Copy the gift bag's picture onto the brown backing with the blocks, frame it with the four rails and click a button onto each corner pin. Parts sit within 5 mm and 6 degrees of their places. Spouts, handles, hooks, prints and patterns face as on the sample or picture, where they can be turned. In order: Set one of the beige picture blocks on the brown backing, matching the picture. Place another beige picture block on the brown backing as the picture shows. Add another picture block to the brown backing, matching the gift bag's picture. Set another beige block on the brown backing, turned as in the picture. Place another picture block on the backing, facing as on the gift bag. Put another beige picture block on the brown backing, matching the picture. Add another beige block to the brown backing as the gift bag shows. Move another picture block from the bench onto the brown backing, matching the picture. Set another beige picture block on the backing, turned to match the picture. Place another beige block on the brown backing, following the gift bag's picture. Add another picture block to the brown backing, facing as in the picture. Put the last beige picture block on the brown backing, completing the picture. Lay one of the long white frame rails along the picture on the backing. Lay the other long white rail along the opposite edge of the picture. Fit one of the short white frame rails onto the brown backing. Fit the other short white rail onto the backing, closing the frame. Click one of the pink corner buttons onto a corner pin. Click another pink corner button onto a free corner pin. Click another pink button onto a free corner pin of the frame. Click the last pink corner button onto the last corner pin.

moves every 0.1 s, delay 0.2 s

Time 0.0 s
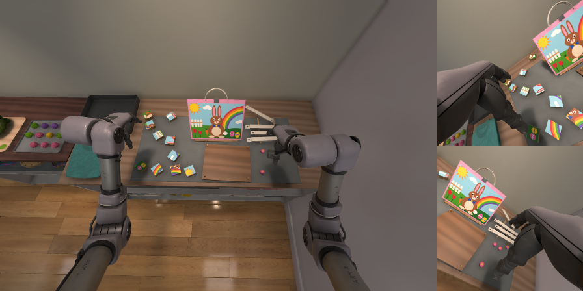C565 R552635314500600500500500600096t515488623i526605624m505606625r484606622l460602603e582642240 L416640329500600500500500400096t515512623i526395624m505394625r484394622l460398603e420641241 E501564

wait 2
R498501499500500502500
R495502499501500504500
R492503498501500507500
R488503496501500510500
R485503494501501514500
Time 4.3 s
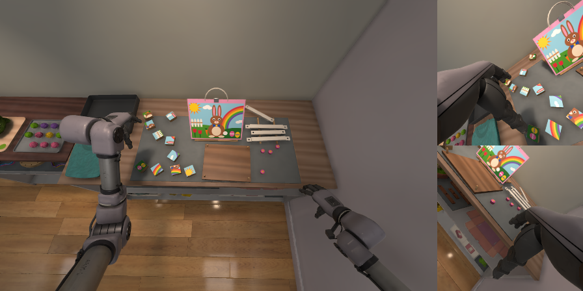C565 R602687270501600503469498595096t515488623i526605624m505606625r484606622l460602603e630605175 L415640329500600500500500400096t515512623i526395624m505394625r484394622l460398603e420641241 E501564

hold
hold
R500500500
R500504500 L500504500
R500512500e496515497 L500512500e500510499
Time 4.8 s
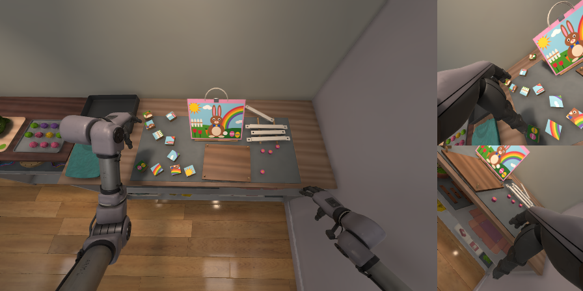C565 R602687269500600500470500595096t515488623i526605624m505606625r484606622l460602603e631604176 L416640329500600500500500400096t515512623i526395624m505394625r484394622l460398603e420641241 E501564

R500519500e499519499 L500519500e500518500
R500521500e502521501 L500522500e500523501
R500517500e502516501 L500516500e499518501
R500510500e502509501 L500509500e499511501
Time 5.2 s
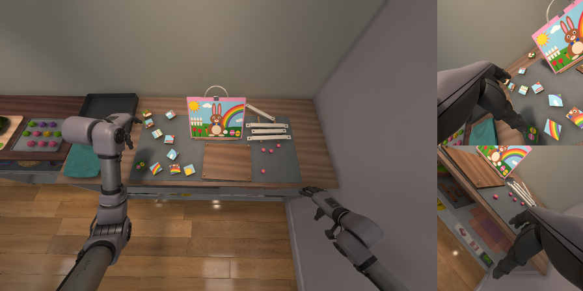C565 R602688269500600500470500595096t515488623i526605624m505606625r484606622l460602603e629606175 L416641329500600500500500400096t515512623i526395624m505394625r484394622l460398603e420641240 E501564

L500502500
hold
hold
hold
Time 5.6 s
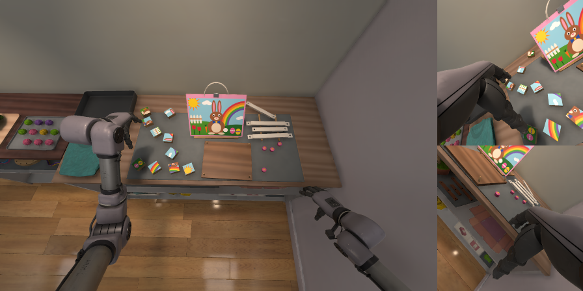C565 R602688269500600500470500595096t515488623i526605624m505606625r484606622l460602603e630605175 L416640329500600500500500400096t515512623i526395624m505394625r484394622l460398603e420641241 E501564

hold
Lr500505501
Lr502528499l503515506
Lr505559477l510546501
Lr504557451l512562476
Lr502532448l508544452
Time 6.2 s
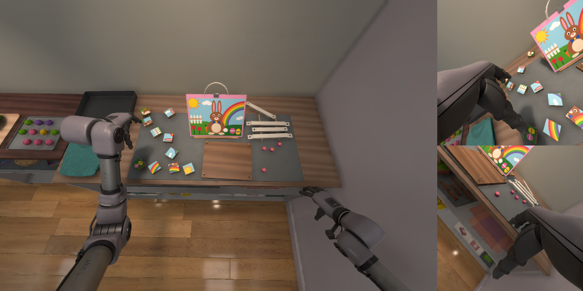C565 R602688269500600500470500595096t515488623i526605624m505606625r484606622l460602603e630605175 L416640329500600500500500400096t515512623i526395624m505394625r485404623l461402605e420641241 E501564

Ll503517461
Lr500501492l500501482
Lr500500498l500500495
R496498498500499500500 Ll500499496
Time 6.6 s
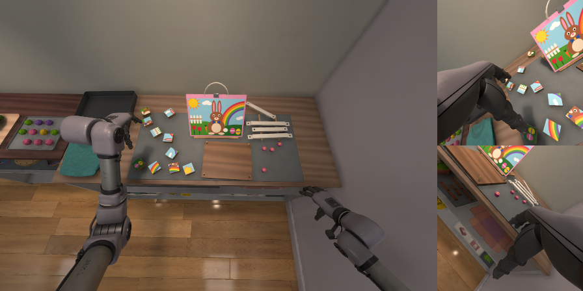C565 R602688269500600500470500595096t515488623i526605624m505606625r484606622l460602603e630605175 L416640329500600500500500400096t515512623i526395624m505394625r489460569l473463566e420641241 E501564

R487495493500495500500 Lr500499498
R477492488500491500500
R469491483500488500500
R467492482500487501500
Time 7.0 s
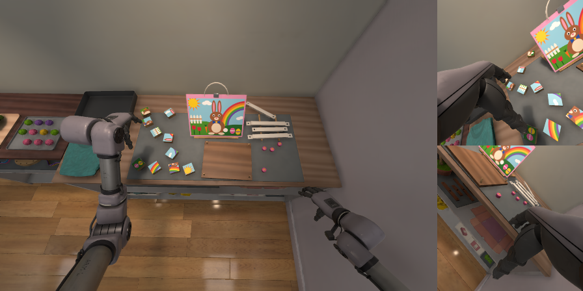C565 R600687268500600500467500595096t515488623i526605624m505606625r484606622l460602603e630604175 L416640329500600500500500400096t515512623i526395624m505394625r489460566l473463560e420641241 E501564

R470496484500488501500
R478499488500491500500
R488500494
R497500498
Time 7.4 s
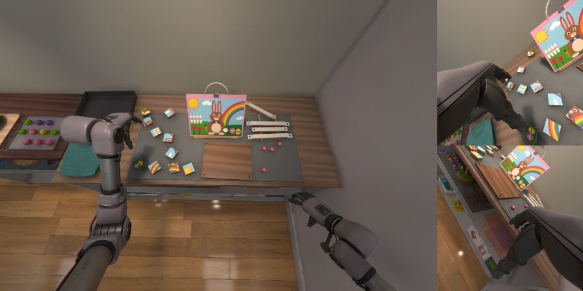C565 R588684261500600500452500587096t515488623i526605624m505606625r484606622l460602603e628605170 L416640329500600500500500400096t515512623i526395624m505394625r489460566l473462560e420641241 E501564

hold
hold
B500501498
B502504489
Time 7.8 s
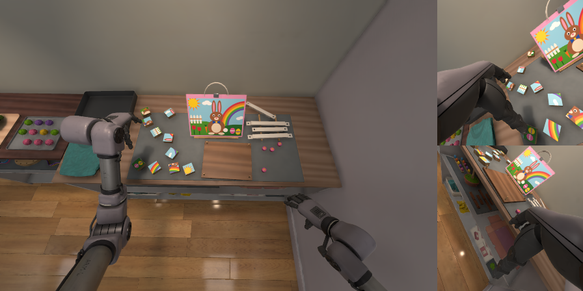C565 R585684259500600500448500586096t515488623i526605624m505606625r484606622l460602603e625607168 L416640329500600500500500400096t515512623i526395624m505394625r489460566l473462560e420641241 E501564

B504509475
B507515459
B510520446
B512524437
